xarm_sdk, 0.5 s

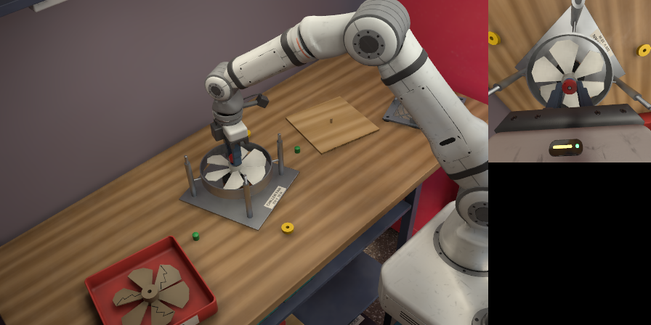R 600 218 108, 0 0 -100, -96 29 0, 27. Camera -188 773 941, 60 -44 -66, -66 -75 -9
arm.set_servo_cartesian([600.1, 218.2, 107.9, -179.8, 0.1, -107.1])
arm.set_gripper_position(209)

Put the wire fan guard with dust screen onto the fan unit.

arm.set_servo_cartesian([599.8, 218.9, 107.6, -179.9, 0.1, -110.9])
arm.set_gripper_position(308)
